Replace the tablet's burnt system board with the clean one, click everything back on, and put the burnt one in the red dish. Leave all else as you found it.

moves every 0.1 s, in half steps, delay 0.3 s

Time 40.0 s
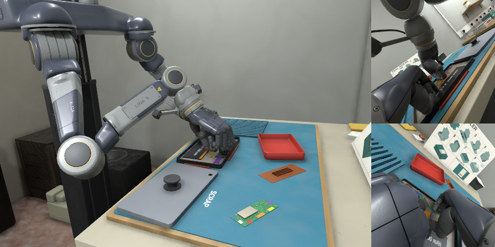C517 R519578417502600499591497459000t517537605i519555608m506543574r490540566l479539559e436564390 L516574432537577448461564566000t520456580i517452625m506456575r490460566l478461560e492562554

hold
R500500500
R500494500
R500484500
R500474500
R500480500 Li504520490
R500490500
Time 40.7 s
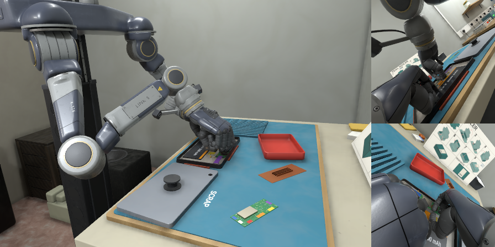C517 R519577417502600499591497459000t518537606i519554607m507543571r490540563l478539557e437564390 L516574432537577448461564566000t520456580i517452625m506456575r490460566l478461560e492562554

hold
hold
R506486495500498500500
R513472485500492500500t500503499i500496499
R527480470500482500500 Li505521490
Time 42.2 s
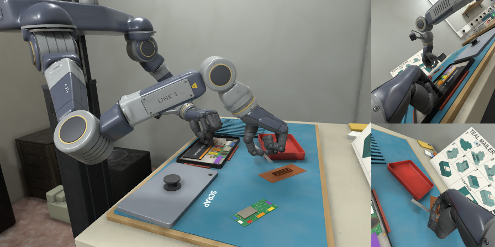C517 R546569388502600501599498515000t518537606i519553608m507543570r490541562l479540556e446547375 L516574432537577448461564566000t520456580i517452624m506456575r490460566l478461560e492562554

R516528485500490500500
R505522494500496500500
hold
hold
hold
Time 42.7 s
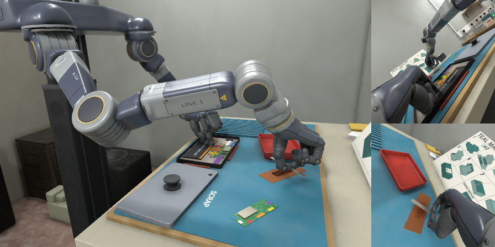C517 R555573378502600501593498535000t518537606i519553608m507543570r490541562l479540556e456538376 L516574432537577448461564566000t520456580i517452624m506456575r490460566l478461560e492562554

hold
hold
R502500501
hold
R500498503 Li504519491
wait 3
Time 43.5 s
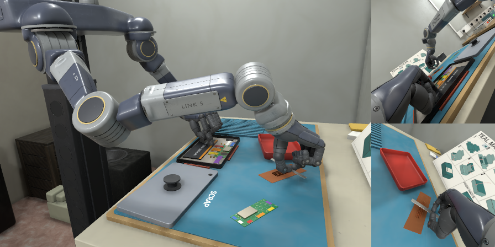C517 R555574378502600501593497536000t518537606i519553608m507543570r490541562l479540556e456538376 L516574432537577448461564566000t520456580i517452625m506456575r490460566l478461560e492562554

R501506506500492500500
R501510513500484500500
R501514513500486500500
R501518508500490500500
R500516503
R499514502
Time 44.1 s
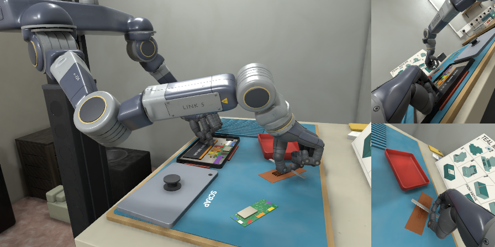C517 R555574379502600501591497541000t518537606i519553608m507543570r490541562l479540556e457538377 L516574432537577448461564566000t520456580i517452625m506456575r490460566l478461560e492562554

hold
R500504500
hold
hold
Rt500502499i500498499
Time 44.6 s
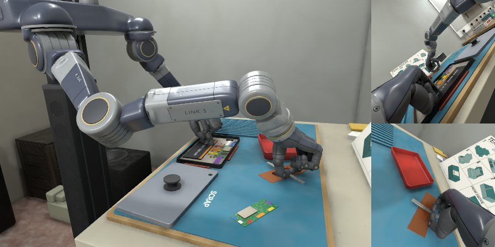C517 R555578380503600501589497545000t518536606i519553608m507543570r490541562l479540556e458539378 L516574432537577448461564566000t520456580i517452625m506456575r490460566l478461560e492562554

Rt500501500i500499500
Rt500498500i500502500
Rt500497500i500503500
Rt500495500i500505500
Rt500493502i499508500m500500501r500500501l500500501 Li504519490
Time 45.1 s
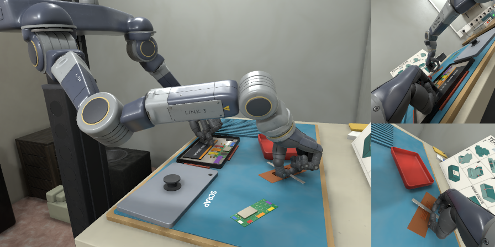C517 R556578380502600501589497545000t517536606i519553608m507543570r490541562l479540556e458539378 L516574432537577448461564566000t520456580i517452625m506456575r490460566l478461560e492562554

Rt500497501m500500503r500500502l500500502
Rm500500504l500499503
Rt500501500r499500502 Li505521489
Li504520490
R500494500r500499501l500500501
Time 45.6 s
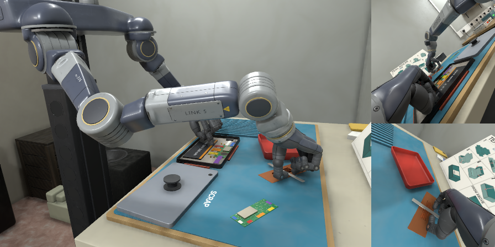C517 R555578380502600501589497545007t517530607i518562608m507543572r491541563l479540557e458539378 L516574432537577448461564566000t520456580i517452624m506456575r490460566l478461560e492562554

R500486500r500499501
R500476500m500500501
R500470500r500500501 Li504521490
R500474500e501484491
hold
R500498500 Li504520491
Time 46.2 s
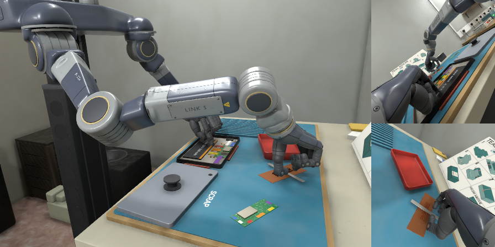C517 R555575380502600501589497545007t517531607i518563608m507543574r490540565l479539559e458538378 L516574432537577448461564566000t520456580i517452624m506456575r490460566l478461560e492562554

hold
Li504518491
Rt500499501i499501502
Rt501493509i498509511
Rt501478517i497525517 Li504519491
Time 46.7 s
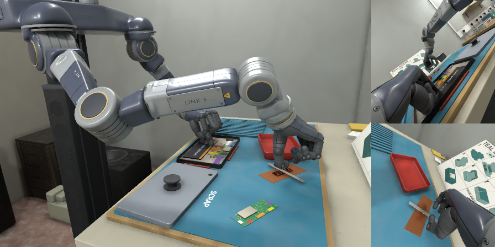C517 R555572380502600501589497545007t517531607i518563608m507543574r490540566l479539560e458536376 L516574432537577448461564566000t520456580i517453624m506456575r490460566l478461560e492562554

Rt501465515i498534513
Rt500466506i500528504
Rt497478500i501517498
hold
Ri500504499
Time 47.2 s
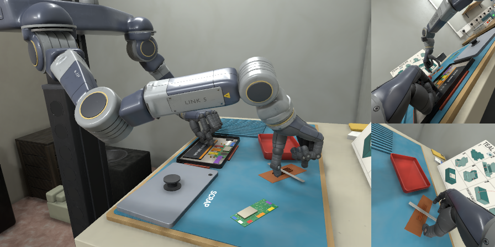C517 R555572380502600501589497545051t518503624i515594626m507543574r490540566l479539560e458536376 L516574432537577448461564566000t520456580i517452625m506456575r490460566l478461560e492562554

hold
Rt499506501i499494501
R498488503500502500500t499515501i499488502
R491474509500506500500t500515501i500488501
R475478521499516502500t500512500i500487500
R459492537500526503500t500512500i500488500
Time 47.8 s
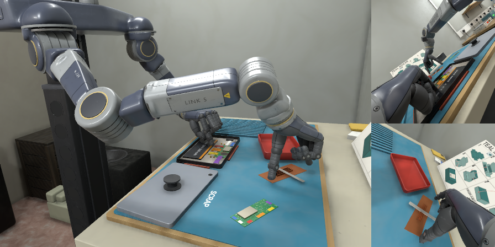C517 R555571381502600501589497545066t515492624i515602625m507543574r490540566l479539560e458536376 L516574432537577448461564566000t520456580i517452625m506456575r490460566l478461560e492562554

R444498551500534503500t500513500i500487500
R434500561500542503500t500513500i500487500
R430500566500546503500t500510500i500488500
R430500566501544506500t500509500i500488500e467536511
R430500566501544506500t500508500i500488500e479530515
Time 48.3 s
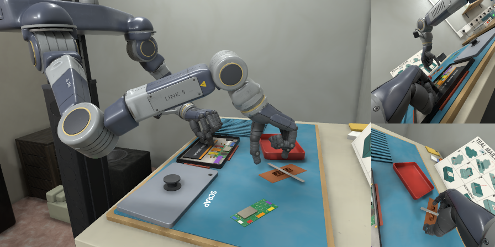C517 R544568390501600500597499523033t515514624i515581625m507543574r490540566l479539560e449543374 L516574432537577448461564566000t520456580i517452625m506456575r490460566l478461560e492561554

R429500565499546504500t500509500i500490500e489530522
R434500561499542504500t500509500i500495500e498524526
R441502554501538506500t500504500i500497500e507518525
R458508541501528506500t500504500
R475514524500514503500t500504499i501494499m500500499 Li504519490
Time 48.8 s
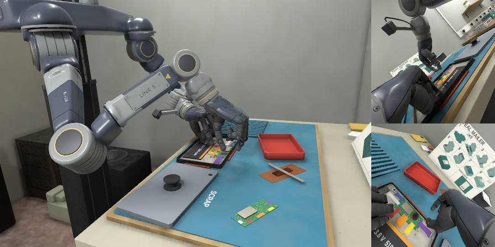C517 R525567408499600501598501480011t515528625i515563625m507543574r490540566l479539560e440554379 L516574432537577448461564566000t520456580i517452625m506456575r490460566l478461560e492562554

R490512510499506502500t500502500i500499500m499500500
R498506503
Li504521489
Li504520490
hold
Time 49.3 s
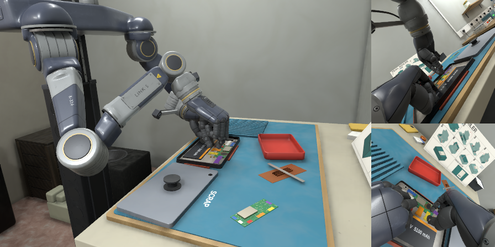C517 R516569416498600501593503462003t515533624i516559625m506543574r490540566l479539560e440558384 L516574432537577448461564566000t520456580i517452624m506456575r490460566l478461560e492562554

R498510499
R500520497
R501520498
R500516500 Li504521490
R500510500
hold
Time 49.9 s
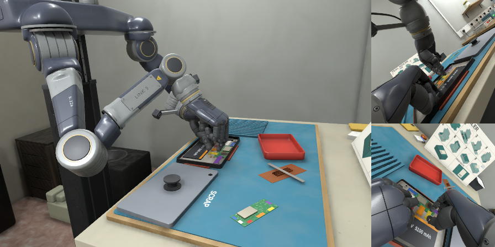C517 R516572415497600501593503462004t515533625i516560625m506543574r490540566l479539560e439559384 L516574432537577448461564566000t520456580i517452625m506456575r490460566l478461560e492562554

Li504520490
Ri500502500
Rt500503500i500499501
Rt500504499i500497500
Rt501510497i501492497m501500497r500500498l500500498
Rt501516494i502486494r500500497
Rt502517494i503487495m500500497r500500497l501500497
